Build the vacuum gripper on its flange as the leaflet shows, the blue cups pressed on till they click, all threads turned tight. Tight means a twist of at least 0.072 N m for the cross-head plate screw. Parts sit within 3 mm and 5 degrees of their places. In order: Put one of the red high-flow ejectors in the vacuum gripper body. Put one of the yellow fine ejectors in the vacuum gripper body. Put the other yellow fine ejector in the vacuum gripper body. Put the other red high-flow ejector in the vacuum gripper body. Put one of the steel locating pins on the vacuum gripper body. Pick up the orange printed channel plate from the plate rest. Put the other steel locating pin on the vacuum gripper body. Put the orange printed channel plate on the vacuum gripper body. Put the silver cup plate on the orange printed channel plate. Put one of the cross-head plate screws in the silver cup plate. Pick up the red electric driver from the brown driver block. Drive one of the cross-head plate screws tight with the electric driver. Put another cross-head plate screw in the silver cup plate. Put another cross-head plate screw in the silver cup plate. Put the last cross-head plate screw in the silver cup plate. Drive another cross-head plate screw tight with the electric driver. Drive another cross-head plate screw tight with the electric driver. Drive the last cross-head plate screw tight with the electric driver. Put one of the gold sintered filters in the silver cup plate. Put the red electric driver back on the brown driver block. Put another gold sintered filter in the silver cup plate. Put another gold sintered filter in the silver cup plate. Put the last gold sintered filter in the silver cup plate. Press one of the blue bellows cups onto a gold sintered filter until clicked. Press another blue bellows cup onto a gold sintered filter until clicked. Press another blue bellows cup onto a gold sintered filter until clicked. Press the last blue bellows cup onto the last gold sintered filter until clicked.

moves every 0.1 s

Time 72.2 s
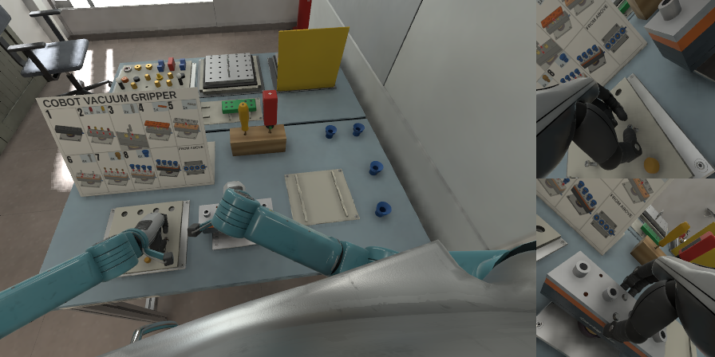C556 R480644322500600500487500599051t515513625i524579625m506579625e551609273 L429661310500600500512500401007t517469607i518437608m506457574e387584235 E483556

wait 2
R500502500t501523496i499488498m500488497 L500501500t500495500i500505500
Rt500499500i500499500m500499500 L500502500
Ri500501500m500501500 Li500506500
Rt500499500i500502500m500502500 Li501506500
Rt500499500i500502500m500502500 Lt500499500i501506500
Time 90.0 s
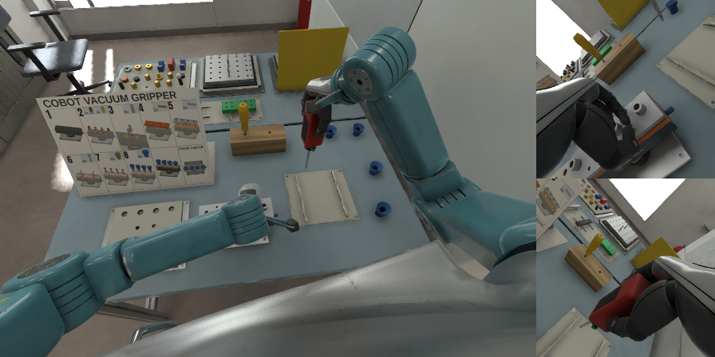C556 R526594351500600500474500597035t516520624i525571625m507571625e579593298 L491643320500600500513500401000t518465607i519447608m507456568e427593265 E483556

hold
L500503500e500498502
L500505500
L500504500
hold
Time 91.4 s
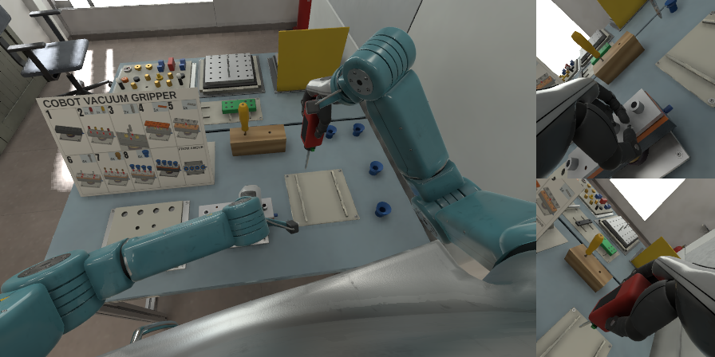C556 R526594351500600500474500597035t517521624i525571625m507571625e579594298 L491644320500600500513500401006t517470607i519443607m507456568e427593265 E483556

L498482500t500500499m500500505
L494472499t500497499i499497500
L478475497m499500503
L461485494e463492493
L451493493m500500501e455491487
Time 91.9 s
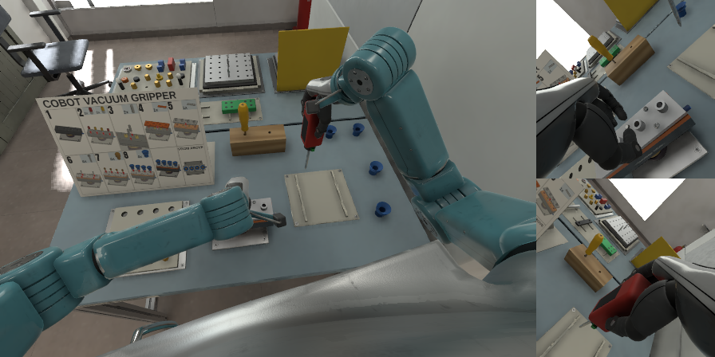C556 R526594351500600500474500597035t517521624i525571625m507571625e578593298 L482634319500600500513500401008t517470606i518437608m506456574e418590265 E483556

Rt503541484 L449498492e455491481
L449500492e457490477
L450501492e459488474
L450503492e461486472
L449505492e464484471
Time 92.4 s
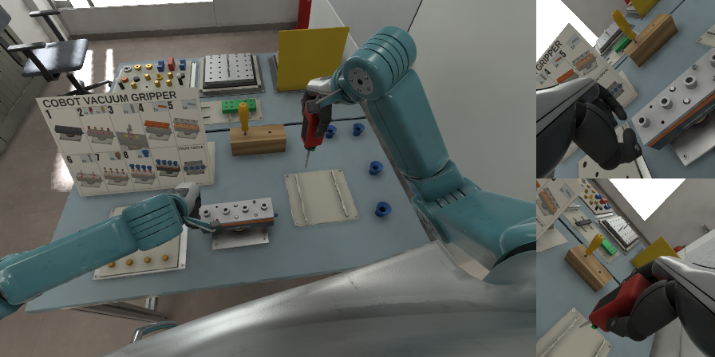C556 R526594351500600500474500597035t516521624i525571625m507571625e579593298 L455633314500600500513500401008t517469606i518436608m506456574e395584252 E483556

L450509492e468484470
L451514492e472484470
L452518493
L453520493
L454522493
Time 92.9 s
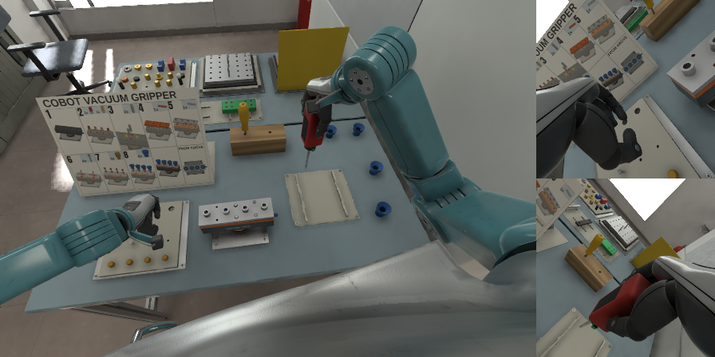C556 R526594351500600500474500597035t516521624i525571625m507571625e579593298 L429641311500600500513500401008t517469606i518436608m506456574e381576236 E483556

L455523493
L456524493
L459526494
L472528496e499500494
L485528497e504506500
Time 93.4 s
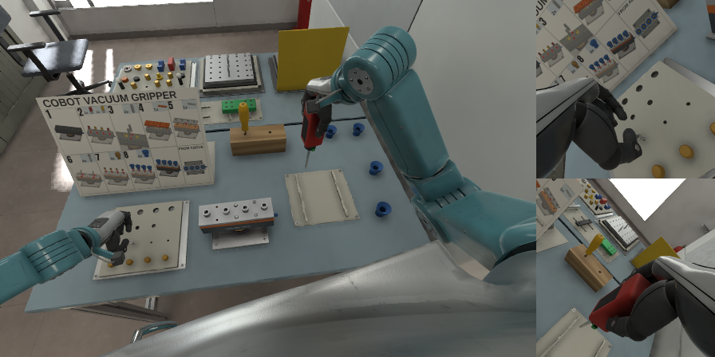C556 R526594351500600500474500597035t516521624i525571625m507571625e579593298 L408655307500600500513500401008t517469606i518436608m506456574e377572228 E483556

L495521499e505508502
L498514499
L500507500
hold
L500500500
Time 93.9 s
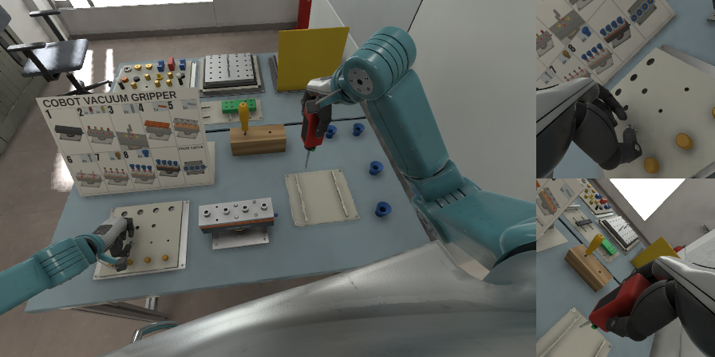C556 R526594351500600500474500597035t516521624i525571625m507571625e579593298 L407661307500600500513500401008t517469606i518436608m506456574e379575228 E483556

hold
Lt500498500i500503500
L500501500t500495500i500505500
hold
L500501500i501505500
Li500505500
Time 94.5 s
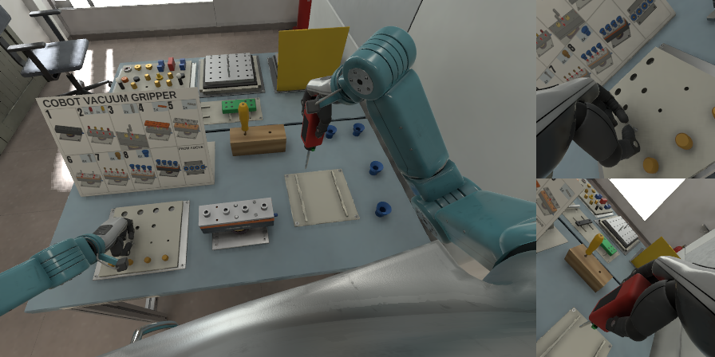C556 R526594351500600500474500597035t516521624i525571625m507571625e579593298 L407662307500600500513500401000t517464606i519443608m506456574e379576228 E483556

Lt500499500i500505500
Lt501498500i501505500
Lt501500500i500502500
L500498500t500500499i500502499m500500499
L500486500t500498498i500502498m500500497
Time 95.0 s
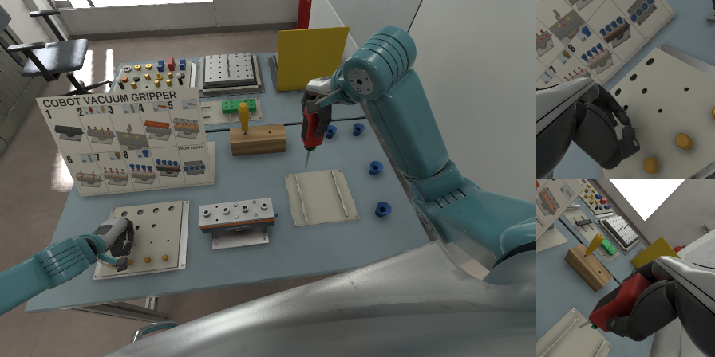C556 R526594351500600500474500597035t516521624i525571625m507571625e579593298 L407661307500600500513500401000t518465607i519446608m507456573e379575228 E483556

L502472501t500496498i501503498
L513464504m500500497
L525464507m500500497
L536470511500500500500m500500497
L543477514m500500497e510508524
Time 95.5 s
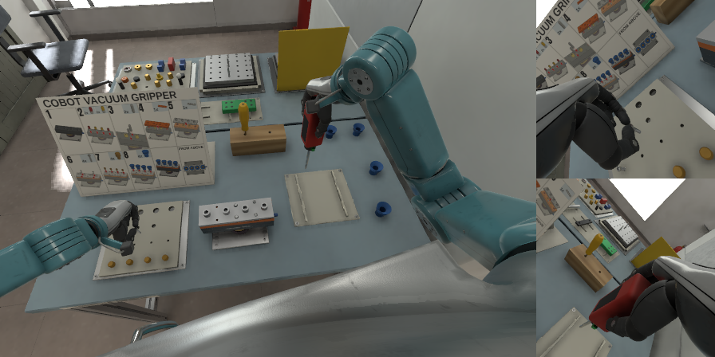C556 R526594351500600500474500597035t516521624i525571625m507571625e579593298 L418644311500600500513500401000t517464606i519446608m507456568e377572231 E483556

L545480515e514510529
L545480515e517511531
L546481514e520512532
L546483514
L547486515
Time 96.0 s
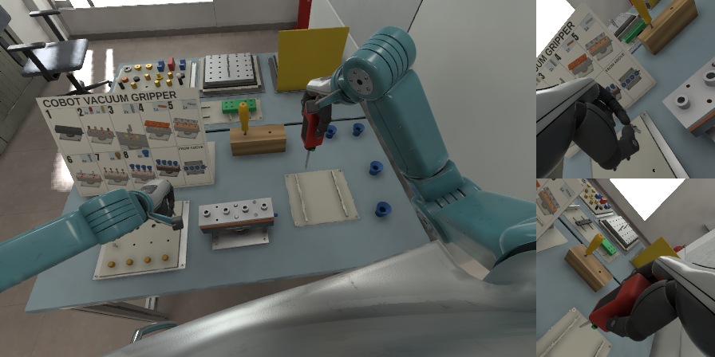C556 R526594351500600500474500597035t516521624i525571625m507571625e579593298 L443634319500600500513500401000t517464606i519446608m507456567e387578247 E483556

L548490515
L548495515
L545500514e535509529
L532508510
L518514506
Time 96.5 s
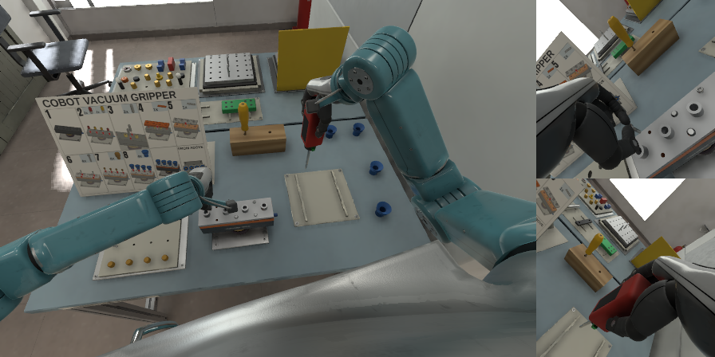C556 R526594351500600500474500597035t516521624i525571625m507571625e578593298 L464634325500600500513500401000t517464606i519446608m507456567e404584262 E483556

L508511502
hold
hold
hold
L499503500
L498506500
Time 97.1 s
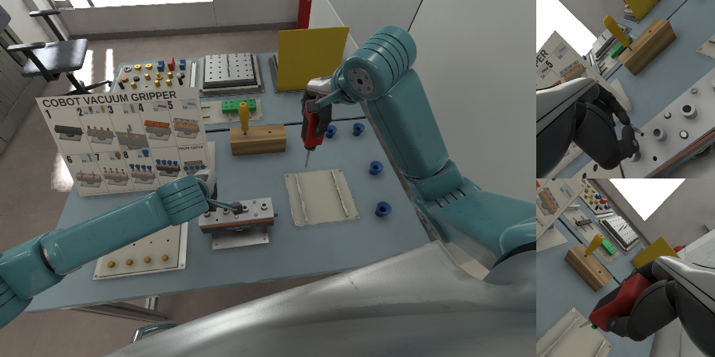C556 R526594351500600500474500597035t516521624i525571625m507571625e578593298 L466637326500600500513500401000t517464606i519446608m507456567e406585262 E483556

L499506499
L500503499
L500503500
L500503500
L500503500
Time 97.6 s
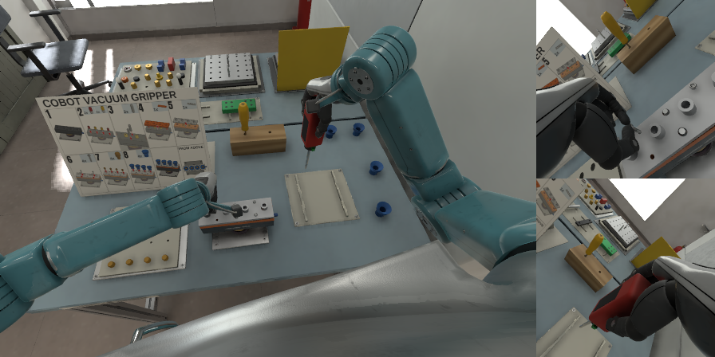C556 R526594351500600500474500597035t516521624i525571625m507571625e579593298 L465639326500600500513500401000t517464606i519446608m507456567e406586261 E483556

L500502500
hold
hold
L500503500
L499506500
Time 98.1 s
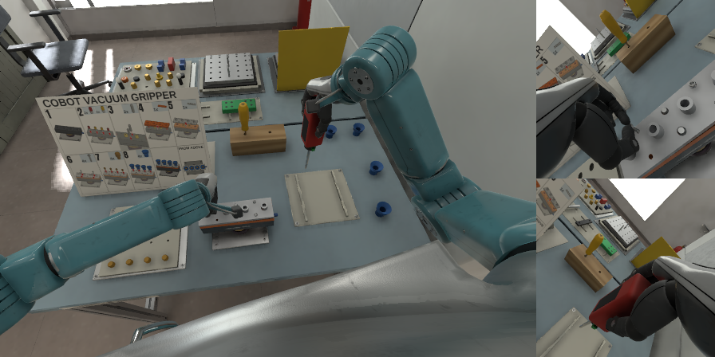C556 R526594351500600500474500597035t516521624i525571625m507571625e579593298 L465640326500600500513500401000t517464606i519446608m507456567e407586261 E483556

L500508499
L500508499
L500505500
hold
hold
hold
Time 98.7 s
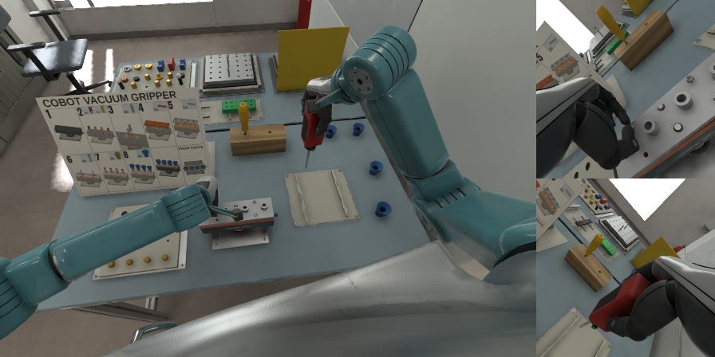C556 R526594351500600500474500597035t516521624i525571625m507571625e579593298 L465643326500600500513500401000t517464606i519446608m507456567e407587260 E483556

L500500500t501498499i500502499
L500501500t501500500i500501500
Lt500501500i500499500
Lt499502500i500498500
Lt500503500i500497500
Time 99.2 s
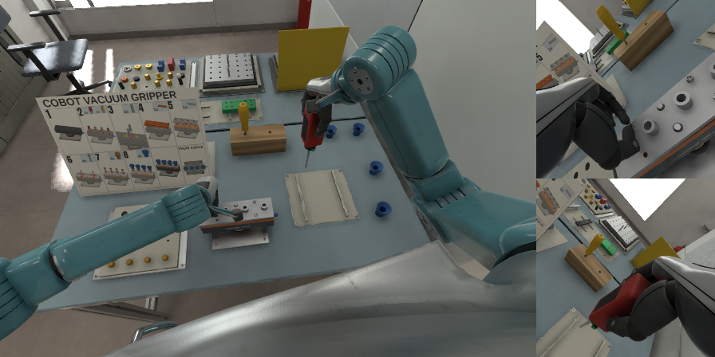C556 R526594351500600500474500597035t516521624i525571625m507571625e579593298 L465643326500600500513500401000t517466606i519445608m507456567e407588260 E483556

Lt500506500i499492500m500500503
Rt505541484 L500497500t500503500m500500505
L499492499m500500505
L496481499m500500504
L490472497e487487502
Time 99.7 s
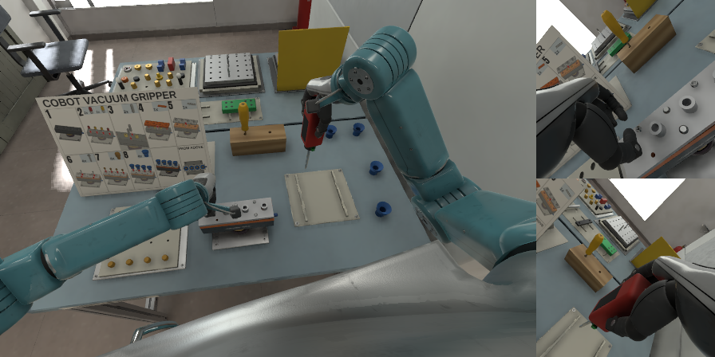C556 R526594351500600500474500597035t516521624i525571625m507571625e578593298 L464638326500600500513500401008t517469606i518437608m507456573e406587261 E483556

L474477492e474485492
L457489487e464485479
L448500485e461486470
L447507485e464486466
L448513485e469487465
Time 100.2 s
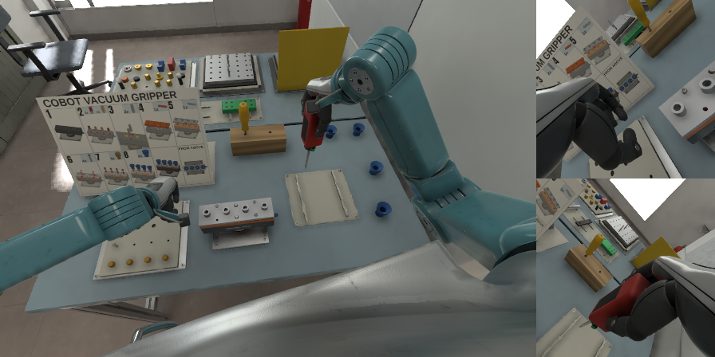C556 R526594351500600500474500597035t516521624i525571625m507571625e579593298 L441635319500600501513501401008t517469606i518437608m507456574e389579249 E483556

L449516486e474486466
L450518485e478486467
L450519485e481486469
L450520485e484486472
L450519486
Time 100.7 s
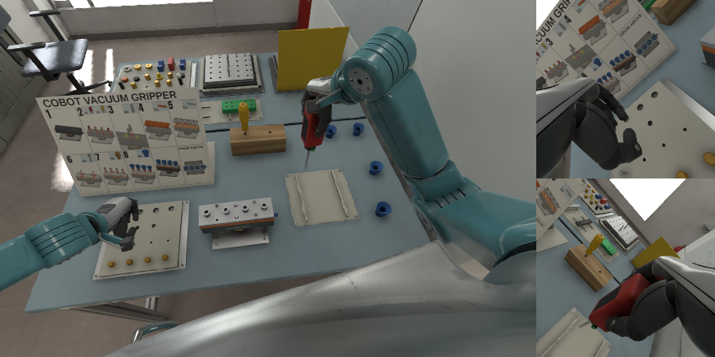C556 R526594351500600500474500597035t516521624i525571625m507571625e579593298 L414645311500600500513500401008t517469606i518437608m507456574e377571232 E483556

L450520486
L453522487
L466526490
L480529494
L492524498
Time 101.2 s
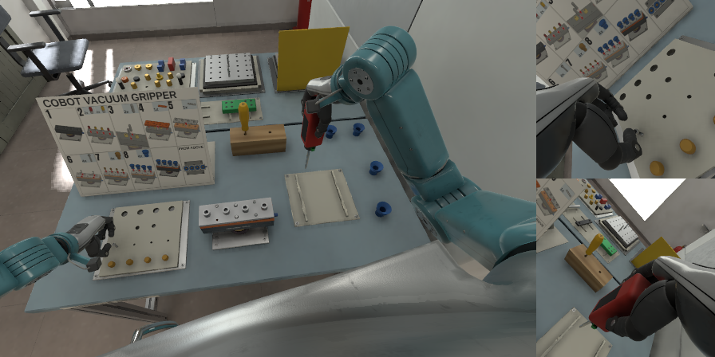C556 R526594351500600500474500597035t516521624i525571625m507571625e579593298 L395658306500600500513500401008t517469606i518437608m507456574e375570225 E483556

L498516499
L500508499
hold
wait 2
L500501500t500495500i500505500
hold
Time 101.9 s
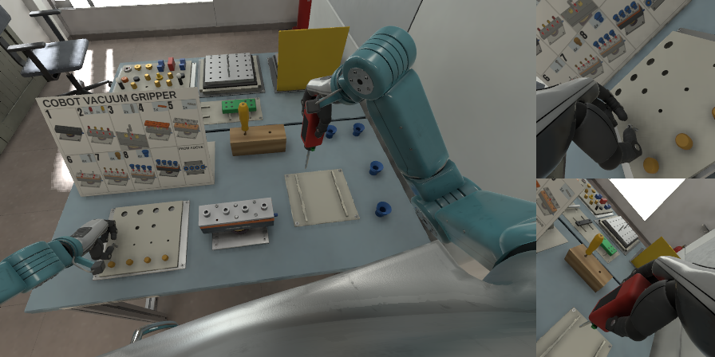C556 R526594351500600500474500597035t516521624i525571625m507571625e579593298 L395662305500600500513500401006t517468606i518438608m507456574e376572225 E483556

L500501500i500506500
Li501506500
Lt500499500i501506500
Lt500498500i501505499
Lt500501499i500501498
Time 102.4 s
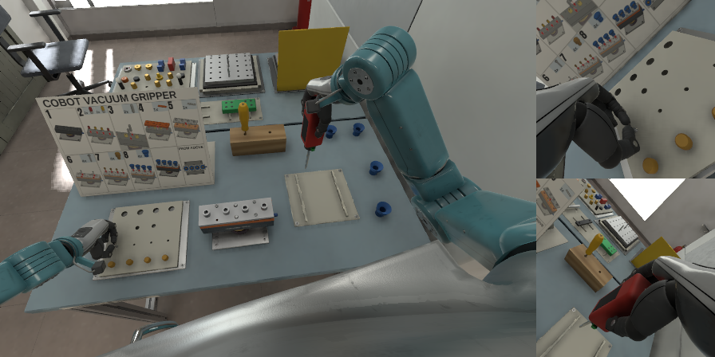C556 R526594351500600500474500597035t516521624i525571625m507571625e579593298 L395662306500600500513500401000t517465607i519446609m507456574e376572225 E483556

L499498500t500499498i500502498m500500498
L500486500t501498498m500500497
L503473501t501497498i501503499m500500497
L513466502t501497499m500500497e492483499
L526465503m500500497
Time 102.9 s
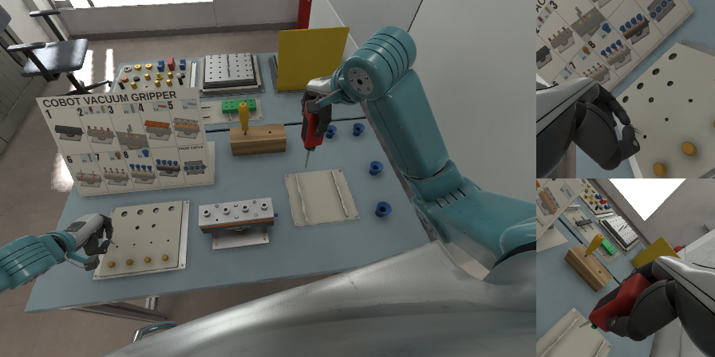C556 R526594351500600500474500597035t516521624i525571625m507571625e579593298 L398652306500600500513500401000t518465606i519446608m507456570e374567224 E483556

L537472505i500503499m500500497
L545480507m500500497
L548484508
L548485508
L548484507
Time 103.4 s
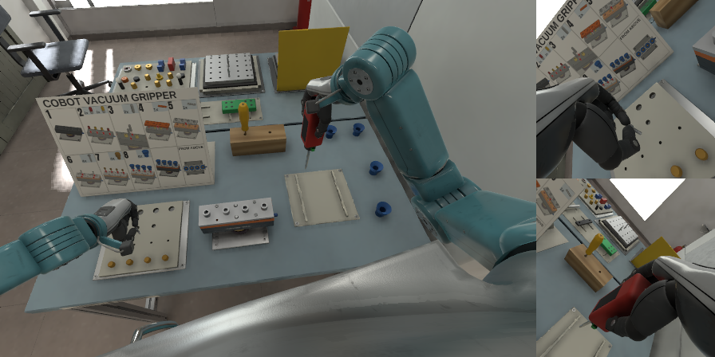C556 R526594351500600500474500597035t516521624i525571625m507571625e579593298 L420641309500600500513500401000t518465606i519447608m507456566e377572232 E483556

L548484507e516514528
L548485507e519513531
L548486507
L549489507
L550493507
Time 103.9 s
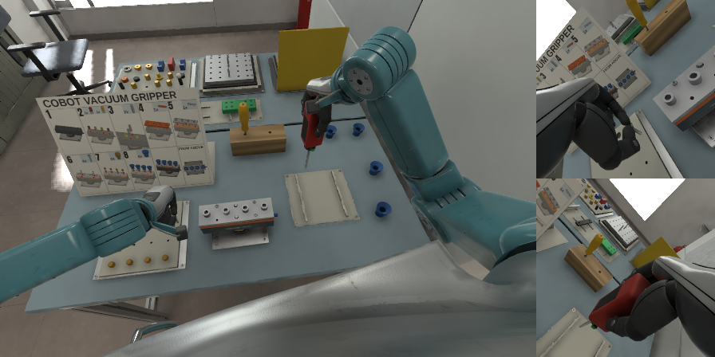C556 R526594351500600500474500597035t516521624i525571625m507571625e579593298 L444634313500600500513500401000t518465606i519447608m507456566e389580247 E483556

L549497507
L546501507e535513527
L533508505
L519514503
L507511500
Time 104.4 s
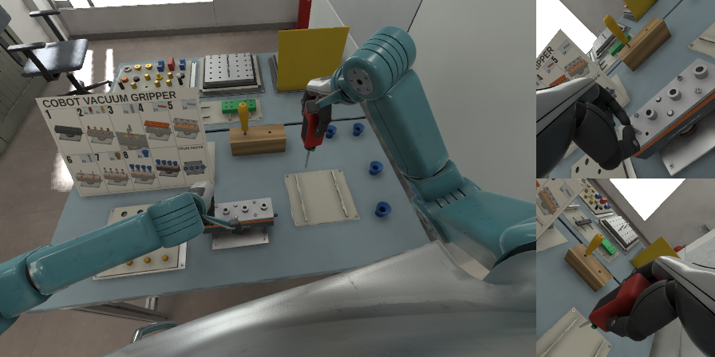C556 R526594351500600500474500597035t516521624i525571625m507571625e578593298 L466635316500600500513500401000t518465606i519447608m507456566e404587258 E483556

hold
hold
L500500500
hold
L499502501
L498503502
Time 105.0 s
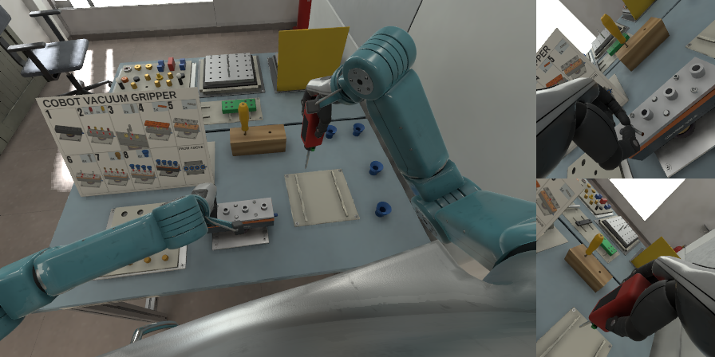C556 R526594351500600500474500597035t516521624i525571625m507571625e579593298 L467637317500600500513500401000t518465606i519447608m507456566e404588258 E483556

L499503502
L500502501
L500502500
L500503500
L500503500
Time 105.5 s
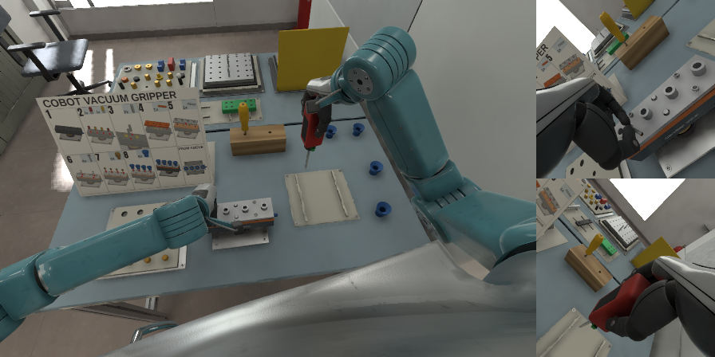C556 R526594351500600500474500597035t516521624i525571625m507571625e579593298 L466638317500600500513500401000t518465606i519447608m507456566e404588257 E483556

L500503500
L500503499
L500503499
hold
hold
hold
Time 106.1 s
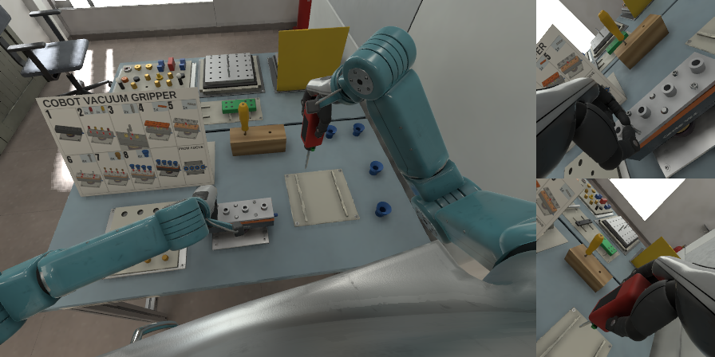C556 R526594351500600500474500597035t516521624i525571625m507571625e579593298 L466640317500600500513500401000t518465606i519447608m507456566e405588257 E483556

Rt503541484m498479492 L500503499
L500506498
L500508498
L500508499
hold
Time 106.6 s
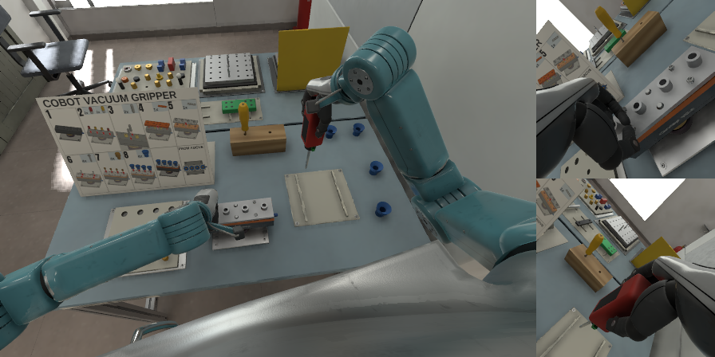C556 R526594351500600500474500597035t515521624i524571625m506571625e579593298 L466643316500600500513500401000t518465606i519447608m507456566e405590256 E483556

hold
hold
R488499492 L500500500t500498499i500501499
R475500484500501501500 L500501500t500500501i500501500
R465500478 Lt500501500i500499500
